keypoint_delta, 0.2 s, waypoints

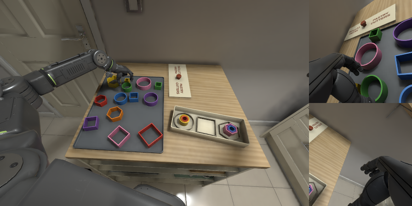R 409 209 223, 0 100 0, 32 0 95, 81, tips 13 -10 103, 18 89 104, 3 90 105, -11 90 102, -24 88 86. L -161 465 535, 0 100 0, -79 0 -61, 56, tips 13 -5 104, 20 -73 105, 6 -73 105, -9 -34 56, -18 -33 50. Base. Head 18 51. Camera 530, 0 77 63, 100 0 0

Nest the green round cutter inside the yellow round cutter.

R500500500500500499500500499 L499501500496499498503499504t500501500i500500500m500500500r500500499l500500500 B500500500
